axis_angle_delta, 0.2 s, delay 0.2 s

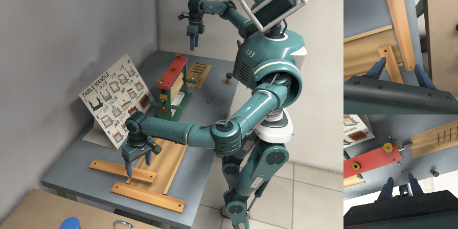R 334 -289 306, 0 0 -100, -34 -94 0, 40. L 524 379 120, 3 4 -100, 68 73 5, 76. Base. Camera 350 1136 952, 5 -79 -61, -100 -7 0

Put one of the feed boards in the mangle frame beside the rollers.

right position: 0.0 0.0 0.0; rotation: 0.01 0.22 -0.97 0.2
left position: 3.8 1.8 -4.5; rotation: 0.04 -0.02 1.00 24.3
